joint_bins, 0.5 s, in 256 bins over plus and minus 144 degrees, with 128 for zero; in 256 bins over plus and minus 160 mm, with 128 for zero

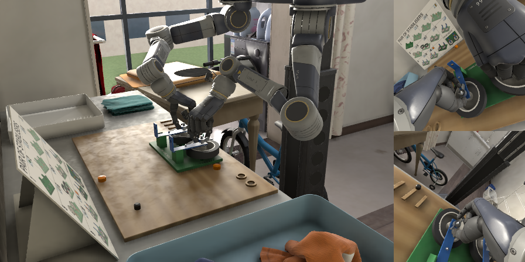R joints 16 76 -98 73 110 -99 -122, 382 -65 88, 0 0 -100, -100 0 0, 15, tips 15 25 125, 15 68 125, 6 43 74, -10 41 66, -22 39 59. L joints 41 46 -103 121 8 -97 78, 383 73 88, 0 0 -100, -100 -7 0, 15, tips 15 -26 125, 15 -68 125, 6 -43 74, -10 -40 66, -21 -39 59. Torso joints 600. Base. Camera 876 1076 555, -40 -84 -37, -90 44 -3

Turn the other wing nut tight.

146 125 127 143 126 152 166 39 128 128 127 128 128 128 128 128 128 128 128 128 128 128 128 138 152 122 124 166 172 80 38 128 128 128 128 128 128 128 128 128 128 128 128 128 128 128 128 128 128 128
